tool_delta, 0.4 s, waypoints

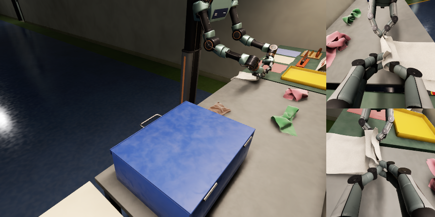R 737 566 1360, 61 62 48, 74 -24 -63, 0, tips 0 -5 145, 12 5 148, -12 2 146. L 807 566 1440, -44 54 -72, -73 24 64, 0, tips 0 15 142, 12 3 144, -12 4 144. Base. Camera 1458, 0 54 84, 100 0 0

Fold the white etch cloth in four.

R485538512497499497500t500516491i500483491m500488494 L483462511502500503500t500478488i500518489m500517490 B500500500
